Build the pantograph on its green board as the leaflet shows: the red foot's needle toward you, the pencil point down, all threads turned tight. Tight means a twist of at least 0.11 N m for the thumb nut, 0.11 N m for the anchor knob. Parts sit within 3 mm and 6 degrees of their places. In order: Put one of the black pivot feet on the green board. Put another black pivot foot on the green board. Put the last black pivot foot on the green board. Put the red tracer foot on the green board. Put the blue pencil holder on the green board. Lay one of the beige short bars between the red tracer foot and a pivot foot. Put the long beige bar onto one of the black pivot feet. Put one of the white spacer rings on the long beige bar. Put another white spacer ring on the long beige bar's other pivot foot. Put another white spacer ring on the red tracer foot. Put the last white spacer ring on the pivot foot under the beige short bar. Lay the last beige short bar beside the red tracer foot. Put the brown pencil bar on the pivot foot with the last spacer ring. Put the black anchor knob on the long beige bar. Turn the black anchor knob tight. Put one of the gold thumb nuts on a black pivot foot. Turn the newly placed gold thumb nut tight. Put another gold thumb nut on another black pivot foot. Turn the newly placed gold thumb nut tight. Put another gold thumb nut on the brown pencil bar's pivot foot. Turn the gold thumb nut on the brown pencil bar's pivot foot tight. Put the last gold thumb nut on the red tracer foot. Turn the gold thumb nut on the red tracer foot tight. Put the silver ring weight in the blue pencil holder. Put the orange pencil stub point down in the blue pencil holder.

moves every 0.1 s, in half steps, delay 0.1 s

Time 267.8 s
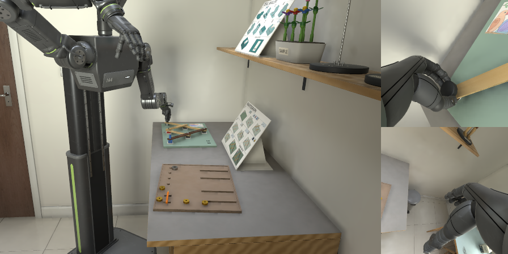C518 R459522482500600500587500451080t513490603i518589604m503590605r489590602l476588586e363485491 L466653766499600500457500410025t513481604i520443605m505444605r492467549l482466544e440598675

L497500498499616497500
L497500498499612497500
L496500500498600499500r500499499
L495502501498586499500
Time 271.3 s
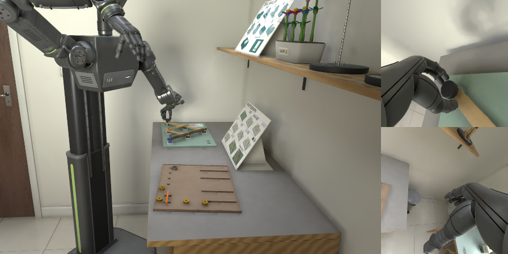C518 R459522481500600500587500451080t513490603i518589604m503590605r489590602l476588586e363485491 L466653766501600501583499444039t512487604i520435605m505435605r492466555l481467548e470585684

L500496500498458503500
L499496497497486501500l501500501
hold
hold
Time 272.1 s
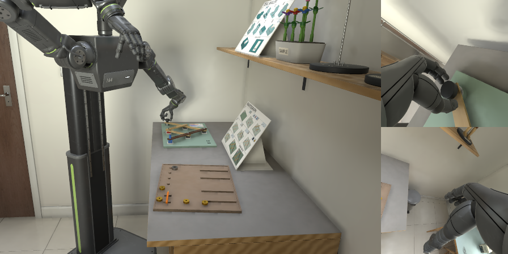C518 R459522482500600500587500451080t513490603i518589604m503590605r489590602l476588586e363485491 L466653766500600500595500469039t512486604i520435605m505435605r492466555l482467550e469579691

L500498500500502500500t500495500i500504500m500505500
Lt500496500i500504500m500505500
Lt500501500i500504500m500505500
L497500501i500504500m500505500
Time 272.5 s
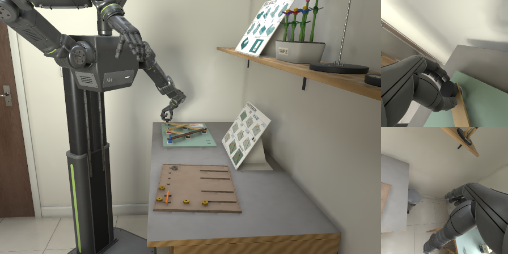C518 R459522482500600500587500451080t513490603i518589604m503590605r489590602l476588586e363485491 L466653766500600500595500468029t512482605i520440605m505441605r492466555l482467550e469579691

L497500501500502500500i500502501m500500499
L498498499500506500500t500493499i500501500m500503499
L498500499500530500500t501487498i500503499m500505498r500500498l500500498
L498500499502558501500t501485497i500505498m500506498
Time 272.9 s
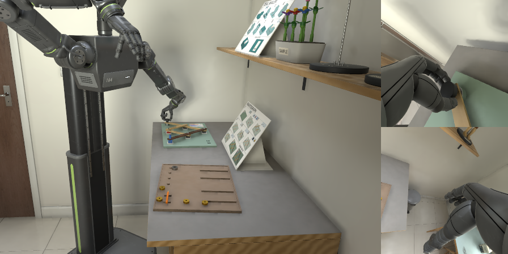C518 R459522482500600500587500451080t513490603i518589604m503590605r489590602l476588586e363485491 L466653766500600500594500467028t512483604i520442606m505443605r492466555l482467550e469579691

L498500499502586501500t501489498i500504499m500505498r500500497
L498500499503604499500t500488497m500505498l501500498
L498500499501614498500t500487497i499505499m500506498r500500498
L497500501501616498500t500486496i499506498m500508497r500500498l500500498
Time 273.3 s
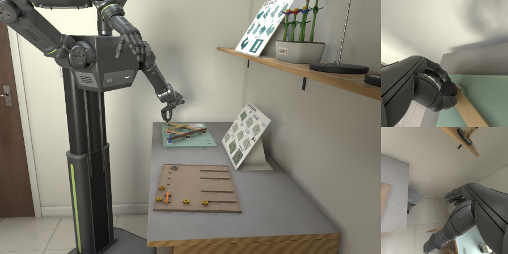C518 R459522481500600500587500451080t513490603i518589604m503590605r489590602l476588586e363485491 L466653766500600500564500423025t513480604i520442605m505443605r492466552l483467547e468592674

L497500501502618501500t500487497i499507498r500500498l500500498
L497500501503618499500r500500498
L496500500501618498500r500500498l500499498
L496500500501616498500
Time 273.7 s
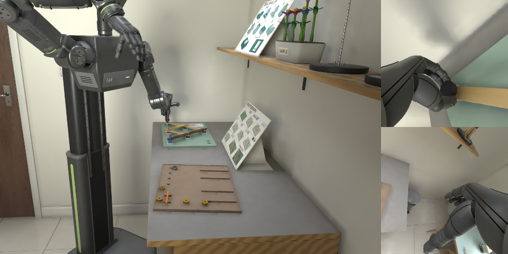C518 R459522482500600500587500451080t513490603i518589604m503590605r489590602l476588586e363485491 L466653766499600500497500400025t513480604i520443605m505443605r492466550l482467545e452599670

L496500500499616497500
L496500500499618497500t499487497r500499499l500499499e407466570
L496500500499618497500
L498498499499616497500
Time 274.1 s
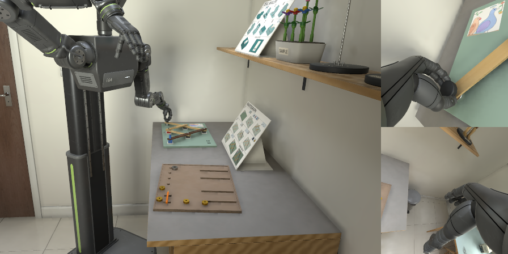C518 R459522482500600500587500451080t513490603i518589604m503590605r489590602l476588586e363485491 L466653766499600500439500421025t513480604i520442605m505443605r492466549l482466544e437596678

L498500499499604497500r499499499
L497500501498592499500
L496500500498564499500
L497500498498534499500
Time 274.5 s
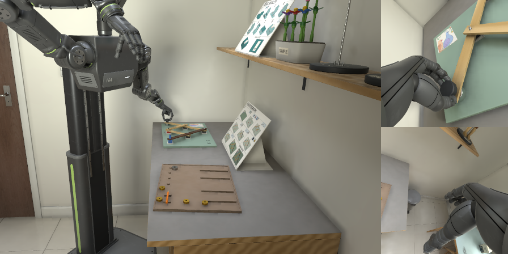C518 R459522482500600500587500451080t513490603i518589604m503590605r489590602l476588586e363485491 L466653766500600500403500474025t513480604i520442605m505443605r491465548l482465543e434584695

hold
hold
hold
Lt499492498i499504499m500505498
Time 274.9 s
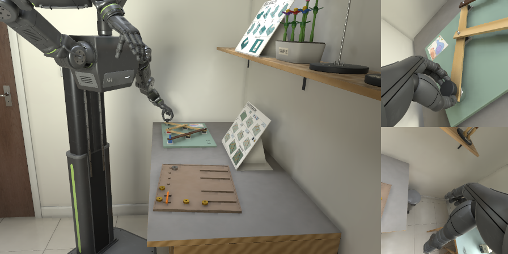C518 R459522482500600500587500451080t513490603i518589604m503590605r489590602l476588586e363485491 L466653766500600500401500489025t513480604i520442605m505443605r491465548l482465543e437577701

L497500498500496500500t500498500i500501500m500501500
L496498500500472500500t500501500i500499500m500499500
L498494499500442500500t500502500i500499500m500499500e470578422
L497494498500408500500t500502500i500498500m500499500
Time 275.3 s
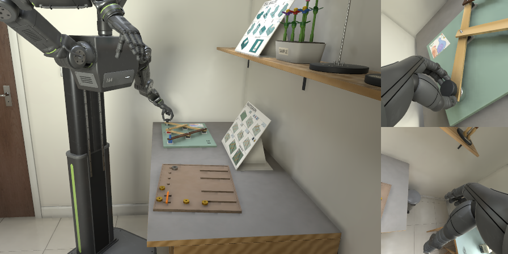C518 R459522482500600500587500451080t513490603i518589604m503590605r489590602l476588586e363485491 L466653766500600500402500480028t513481604i520440605m505441605r491465548l482465543e435580699

L497496498501384498500t500503500i500498500m500498500e499588388
L498498499501372498500t500504500i500496500m500495500r500500501l500500501
L500498500501366498500i499496500m500495500r500500503l500501503e571556405
L502498501503364499500r500501503
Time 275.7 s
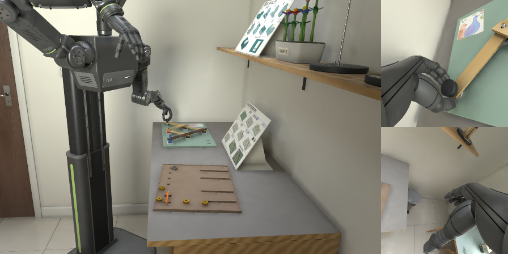C518 R459522482500600500587500451080t513490603i518589604m503590605r489590602l476588586e363485491 L465653766500600499438499422035t513484604i520437605m505437605r491465548l482465543e434595680

L500500500502362501500i500499500m500499500r500501505l501502504
L500500500501364503500l500500503
L500500500501364503500r500500504
L502498501501364503500t499501500r500500502l500500501
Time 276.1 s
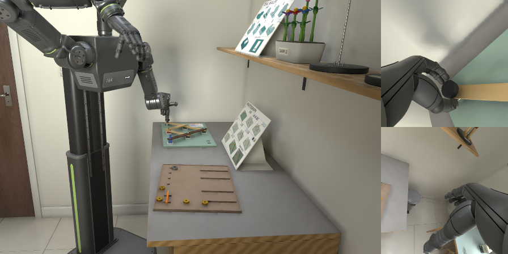C518 R459522481500600500587500451080t513490603i518589604m503590605r489590602l476588586e363485491 L465653766501600500527499404038t513486604i520435605m505435605r491466554l482466548e461597670

L502496501501364503500l501501502
L502498501498372503500r500500501
L499502502498384503500
L499500502499418502500
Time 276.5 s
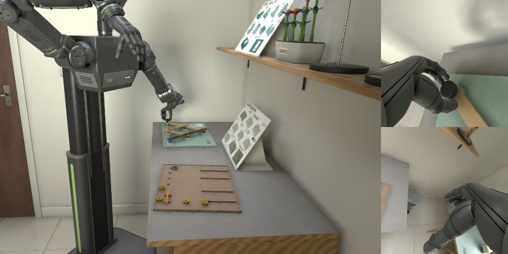C518 R459522481500600500587500451080t513490603i518589604m503590605r489590602l476588586e363485491 L466653766501600500583499444039t512486604i520435605m505435605r491466555l482467550e470588679

L500496500499456502500
hold
L499496497
hold
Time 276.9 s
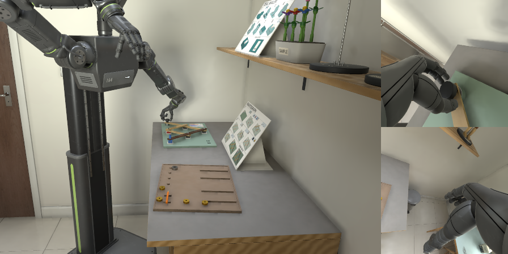C518 R459522482500600500587500451080t513490603i518589604m503590605r489590602l476588586e363485491 L466653766500600500595500469039t512486604i520435605m505435605r491466556l482467550e469579692

hold
hold
L497500501t500496500i500504500m500505500
L497500501500502500500t500495500i500505500
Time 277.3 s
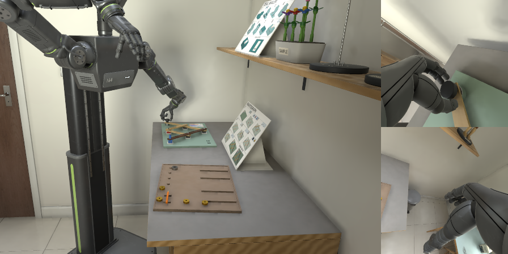C518 R459522482500600500587500451080t513490603i518589604m503590605r489590602l476588586e363485491 L466653766500600500595500469039t512486604i520435605m505435605r491466556l482467550e469579692

Li500505500m500505500
Lt500496500i500505500m500505500
Lt500501500i500505500m500505500
L498498499500502500500i500505500m500505500
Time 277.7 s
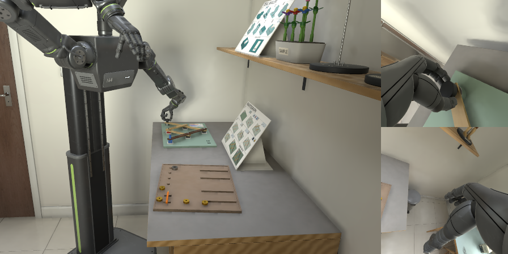C518 R459522482500600500587500451080t513490603i518589604m503590605r489590602l476588586e363485491 L466653766500600500595500468028t512483604i520442605m505442606r491466556l482467550e469579691

Lt500499500i500501500m500501500
L498500499500504500500t501492499i499502499m500503498r500500499l500500499
L500500500500520500500t501486497i499505498m500505497r500500497l500500498
L500500500500540500500t501484497i499507498m500507497l501500498
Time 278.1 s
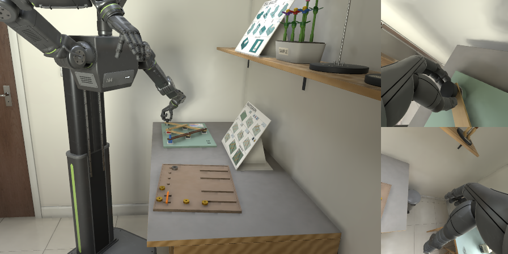C518 R459522482500600500587500451080t513490603i518589604m503590605r489590602l476588586e363485491 L466653766500600500594500466027t513482604i520443605m505443605r491466555l482467550e469580691

L498500499500560500500l501500498
L498500499503570499500m500508498r500500498l501500498
L498500499503572499500i499508499r500500498
L498500499500566500500i499508498r500500498l500500498
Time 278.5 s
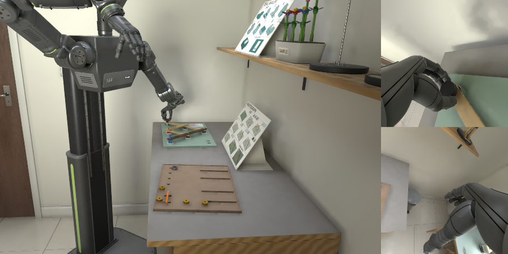C518 R459522481500600500587500451080t513490603i518589604m503590605r489590602l476588586e363485491 L466653766500600500573500431025t513481604i520443605m505443605r492466552l483467547e470589677

L497500501500544500500
L497500501500522500500r500500498l500500498
hold
hold
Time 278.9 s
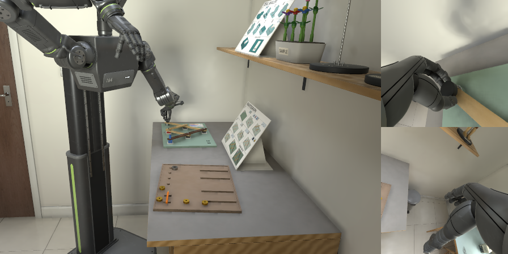C518 R459522482500600500587500451080t513490603i518589604m503590605r489590602l476588586e363485491 L466653766500600500558500418025t513481605i520444605m505444605r492466550l482467545e468592674

Lt499486496r500499498l500499499
Lt500483495i498509498m500509497
Lt500475492i498512496m499512495
L498502499i498513496r500499499l500499499
Lt501473491i498514496m499514495
L498500499500502500500
L498500499500512500500
L498500499500522500500
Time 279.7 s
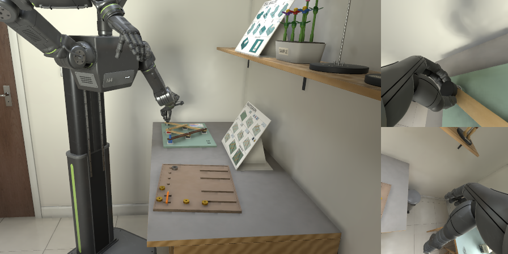C518 R459522482500600500587500451080t513490603i518589604m503590605r489590602l476588586e363485491 L466653766500600500557500418024t513480604i520444605m504444605r492465547l482465543e468592674

L498500499500530500500
L498502499500532500500
L497502498500532500500e487510487
L498502499498532499500
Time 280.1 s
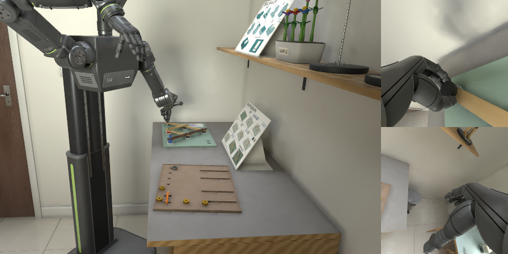C518 R459522482500600500587500451080t513490603i518589604m503590605r489590602l476588586e363485491 L466653766500600500544500410024t513480604i520444605m504444606r492465547l482465543e466594672

L498500499498532499500
L498502499500532500500
L497502498501532498500
L497500498501532498500
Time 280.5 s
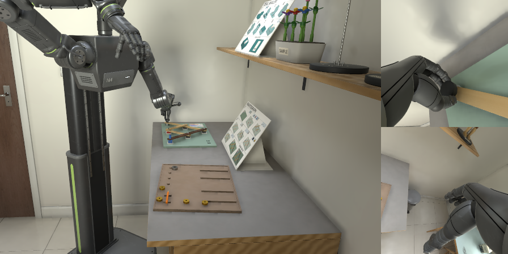C518 R459522482500600500587500451080t513490603i518589604m503590605r489590602l476588586e363485491 L466653766499600500523500403024t513480604i520444605m504444606r492465547l482465543e462596670

L497502498498534499500t500474491i498515495r500499499
L498502499498534499500
L498502499500532500500
L497500498500532500500
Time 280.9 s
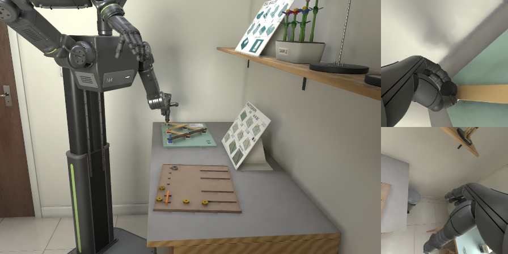C518 R459522482500600500587500451080t513490603i518589604m503590605r489590602l476588586e363485491 L466653766500600500506500400023t513480604i520444605m504444606r492464547l482465543e457598670

L497500498500532500500
L497502498498532499500
L496502500498532499500
L497500498498532499500
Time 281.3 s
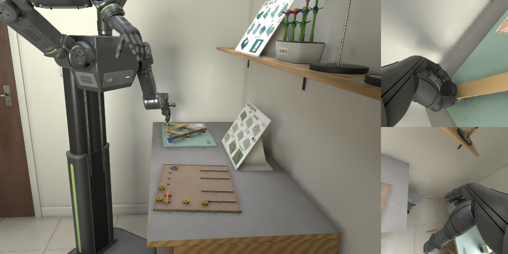C518 R459522482500600500587500451080t513490603i518589604m503590605r489590602l476588586e363485491 L466653766500600500486500401023t512480604i520444605m504444606r492464547l482465543e451599670

L497500498500534500500
L497502498500534500500
L497502498498534499500
L497500498498532499500
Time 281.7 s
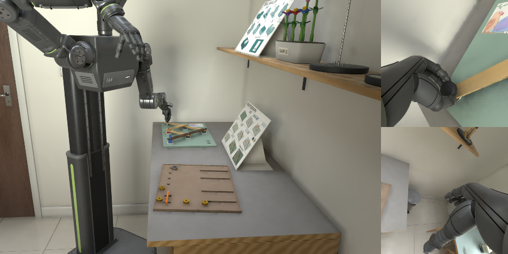C518 R459522482500600500587500451080t513490603i518589604m503590605r489590602l476588586e363485491 L466653766499600500467500406023t513480604i520444605m504444606r492464547l482465543e445599672

L497500498498532499500t498474491m501514494
L497500498500532500500
L497500498500534500500
L497500498500532500500e484490519
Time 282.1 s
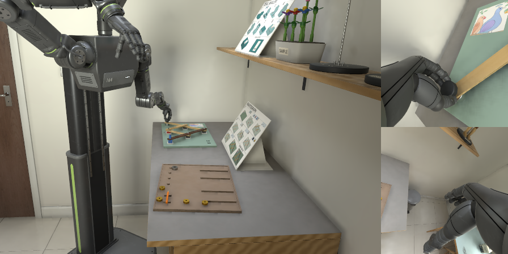C518 R459522482500600500587500451080t513490603i518589604m503590605r489590602l476588586e363485491 L466653766500600500447500415024t514480604i520443605m505444606r492464547l482465543e438597676

L497500498498522499500
hold
hold
L498498499500500500500
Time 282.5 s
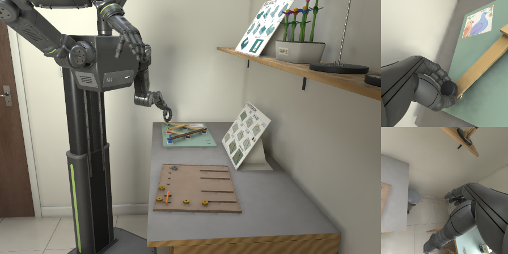C518 R459522482500600500587500451080t513490603i518589604m503590605r489590602l476588586e363485491 L466653766500600500438500422024t514480604i520443606m505444606r492464547l482465543e438596678

hold
hold
Lt496474491m499513494
hold
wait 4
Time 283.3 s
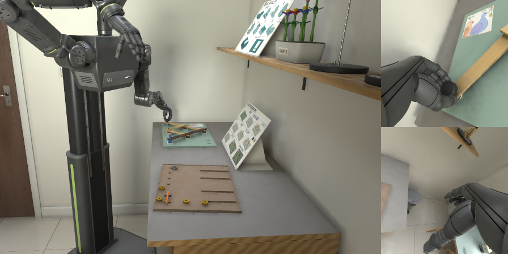C518 R459522482500600500587500451080t513490603i518589604m503590605r489590602l476588586e363485491 L466653766500600500438500422023t514480604i520443605m504444605r492464547l482465543e438596678

L498498499500504500500t495474491
L498498499500510500500
L498498499500516500500
L498498499500518500500
L498498499500518500500
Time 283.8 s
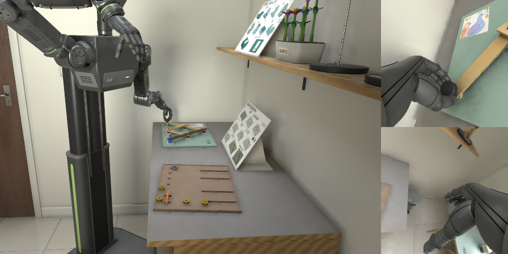C518 R459522482500600500587500451080t513490603i518589604m503590605r489590602l476588586e363485491 L466653766500600500434500425023t513480604i520443605m504444605r492464547l482465543e437596679

L498498499500516500500
L498498499500512500500t494474490m501513495
L498498499500498500500
hold
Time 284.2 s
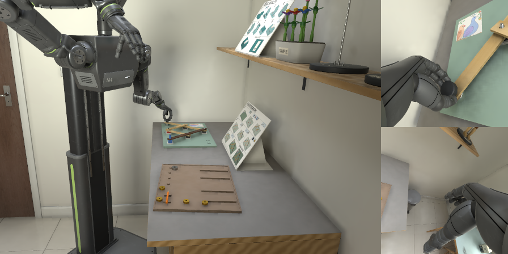C518 R459522482500600500587500451080t513490603i518589604m503590605r489590602l476588586e363485491 L466653766500600500428500430024t514480604i520443606m505444605r492464547l482465543e436595680

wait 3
Lt495483495i499510497m500509497
Lt498496499i500502499m500502499
Lt500501500i500499500m500499500
Lt500501500i500499500m500499500
Lt499502500i500499500m500498500
Lt499502500i500498500m500498500
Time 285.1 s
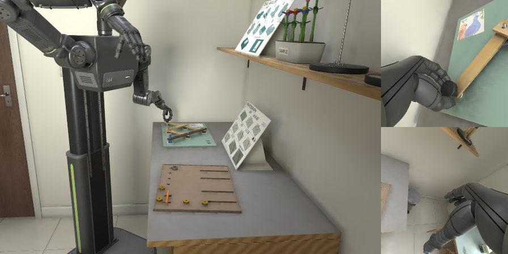C518 R459522482500600500587500451080t513490603i518589604m503590605r489590602l476588586e363485491 L466653766500600500430500429029t514482605i520440606m505441606r492464547l482465543e436595680

Lt499506500i500494500m500493500r500500501l500500501
Lt499505500m500493499r500503503l500501504
L500500500t499503500m500495499r500502505
Lr500501503l500501502
Lt500499500r500500502l501501503
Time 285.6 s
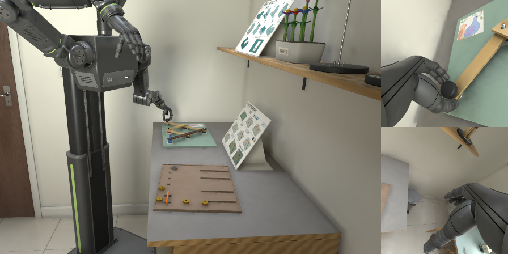C518 R459522482500600500587500451080t513490603i518589604m503590605r489590602l476588586e363485491 L466653766500600500430500429040t513487605i520435606m505435605r492466550l482466546e436595680

Lt500499500r500499503
Lm500501500
Lr500500503l500500502
hold
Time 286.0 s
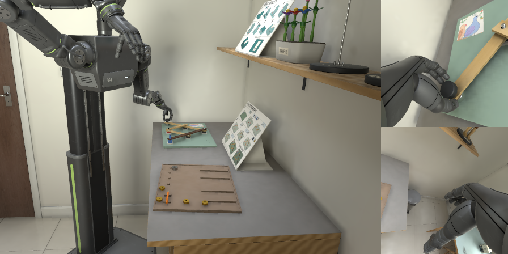C518 R459522482500600500587500451080t513490603i518589604m503590605r489590602l476588586e363485491 L466653766500600500430500429039t513486605i520435606m505435605r492465553l482467549e436595680

Li500501500
hold
hold
hold
L500500500
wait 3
L500494500
L501466498
L503434495
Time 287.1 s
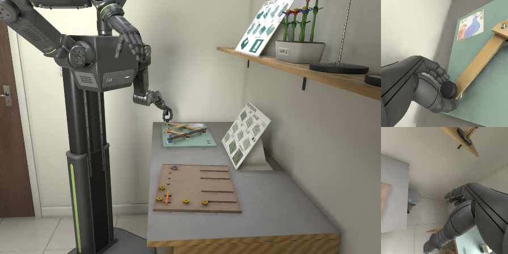C518 R459522482500600500587500451080t513490603i518589604m503590605r489590602l476588586e363485491 L466653766500600500430500429038t513486605i520435606m505435605r492466555l482467550e436595680

L515404474500506500500
L533394448500512500500
L557418413500522500500e478522452
L575452386498528499500e476524442
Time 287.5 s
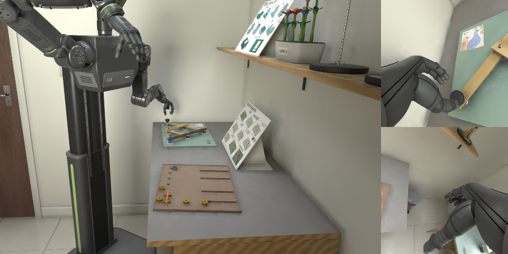C518 R459522482500600500587500451080t513490603i518589604m503590605r489590602l476588586e363485491 L470636760500600501427500432038t513486605i520435606m505435605r492466555l482467550e433598674

L587480370498532499500e457516447
L590494365498534499500e440504464
L586498363498536499500e423490484
L580502357497538498500e426484500
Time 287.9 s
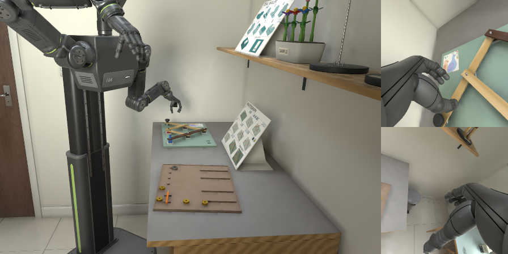C518 R459522481500600500587500451080t513490603i518589604m503590605r489590602l476588586e363485491 L484632741499600501417500445038t513486605i520435606m505435605r492466555l482467550e427600667

L575502354497540498500e436480511
L569502353497540498500e452478518
L564502350497542498500e462478524
L559502349497544498500e473470542
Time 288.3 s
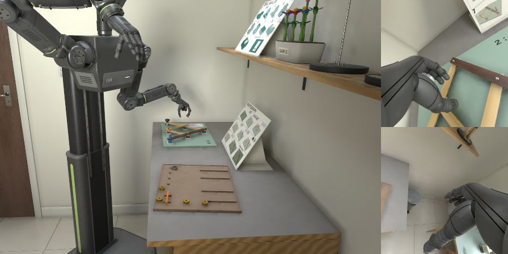C518 R459522481500600500587500451080t513490603i518589604m503590605r489590602l476588586e363485491 L498632716499600502406500465038t513486605i520435606m505435605r492466555l482467550e416597667

L553502345497546498500e480460565
L545502343497548501500e496456577
L534502341497550501500e515474558
L528502340497552501500e530496527
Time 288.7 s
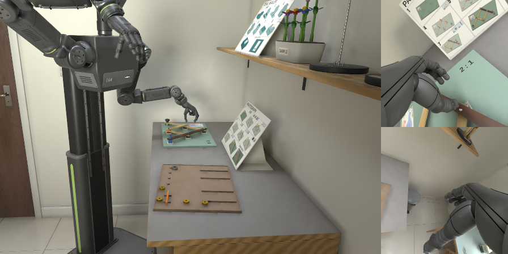C518 R459522481500600500587500451080t513490603i518589604m503590605r489590602l476588586e363485491 L508632689500600501400500492038t513486605i520435606m505435605r492466555l482467550e412591676

L522502338496552500500
L517500338497552498500
L508500337498552499500
L500500339498554499500
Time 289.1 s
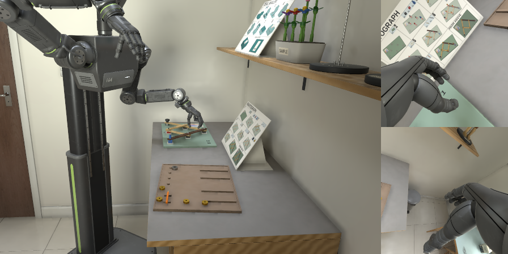C518 R459522481500600500587500451080t513490603i518589604m503590605r489590602l476588586e363485491 L514632657500600501404500527038t513486605i520435606m505435605r492466555l482467550e420593678

L491498339497556501500
L484498339497556501500
L476500341499556502500
L469500342500554500500e558526458
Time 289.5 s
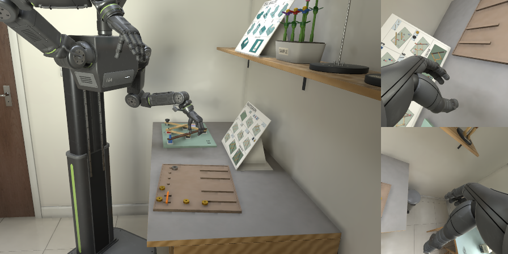C518 R459522481500600500587500451080t513490603i518589604m503590605r489590602l476588586e363485491 L513632631500600500415500553038t513486605i520435606m505435605r492466555l482467550e427596676

L463500343498554499500e554526448
L456500343498552499500e552526440
L449500347497552501500e551524435
L444498348497550501500e547522425
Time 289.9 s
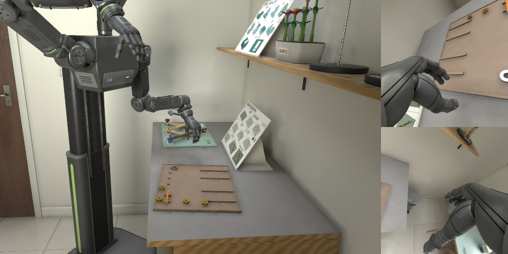C518 R459522481500600500587500451080t513490603i518589604m503590605r489590602l476588586e363485491 L506632599501600501440500580038t513486605i520435606m505435605r492466555l482467550e440602665

L438498349497548501500e550516427
L432500352500546500500e559510433
L425500356500544500500e570502437
L423500359499544502500e577496434
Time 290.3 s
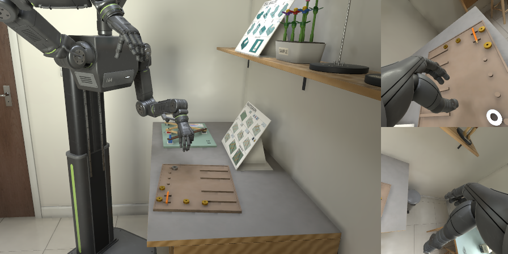C518 R459522481500600500587500451080t513490603i518589604m503590605r489590602l476588586e363485491 L497632576500600500462500592038t513486605i520435606m505435605r492466555l482467550e446604655

L421502360497544501500e590486430
L422512365497542501500e592480424
L431548385497534501500e580476429
L445582409499528502500e548482435
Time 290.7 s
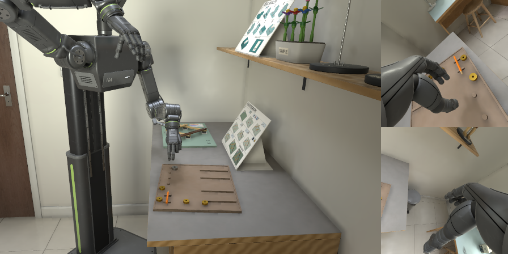C518 R459522481500600500587500451080t513490603i518589604m503590605r489590602l476588586e363485491 L484633550501600501487500599038t513486605i520435606m505435605r492466555l482467550e461602643

L466600447e515492455
L483592478
L495562497
L498530503498502499500
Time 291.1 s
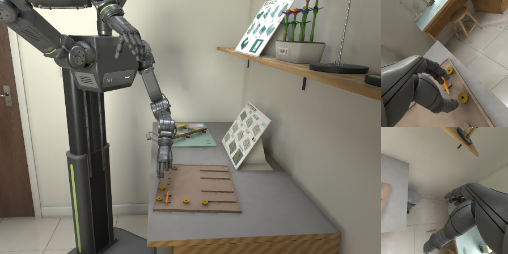C518 R459522481500600500587500451080t513490603i518589604m503590605r489590602l476588586e363485491 L477648537500600501500499600038t513486605i520435606m505435605r492466555l482467550e467600634

hold
hold
hold
hold
